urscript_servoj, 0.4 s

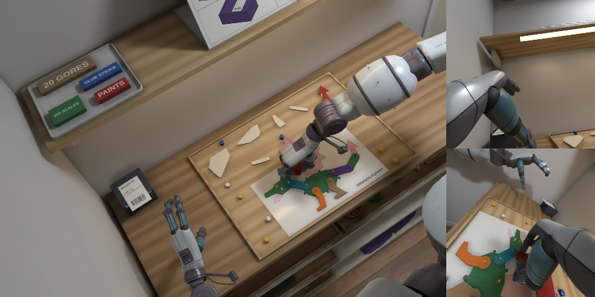R joints 101 51 -119 112 79 -26 -1, 585 -112 52, 2 1 -100, 43 90 1, 10, tips 24 36 133, 26 77 135, 9 55 82. L joints 5 32 0 112 -69 11 125, 660 268 169, 74 -54 -40, -53 -9 -85, 119, tips 22 14 152, 30 -130 154, 6 -130 154. Torso joints 555. Base. Camera 26 432 1402, 50 -27 -83, -65 -74 -16
servoj([1.7630, 0.8856, -2.0793, 1.9518, 1.3836, -0.4495, -0.0226]) # right
rq_move(234) # right
set_thumb([0.024, 0.036, 0.133]) # right
set_index([0.026, 0.077, 0.135]) # right
set_middle([0.009, 0.055, 0.082]) # right
servoj([0.0813, 0.5607, -0.0002, 1.9565, -1.1989, 0.1871, 2.1802]) # left
rq_move(0) # left
set_thumb([0.022, 0.014, 0.152]) # left
set_index([0.030, -0.130, 0.154]) # left
set_middle([0.006, -0.130, 0.154]) # left
set_torso([0.555])
set_base([0.000, 0.000, 0.0000])

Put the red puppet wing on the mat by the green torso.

servoj([1.7424, 0.9895, -2.1043, 2.0222, 1.3727, -0.4417, -0.0984]) # right
rq_move(240) # right
set_thumb([0.024, 0.037, 0.132]) # right
set_index([0.027, 0.075, 0.134]) # right
set_middle([0.009, 0.055, 0.083]) # right
servoj([0.0840, 0.5608, -0.0006, 1.9537, -1.1988, 0.1872, 2.1805]) # left
set_base([0.000, 0.000, 0.0001])
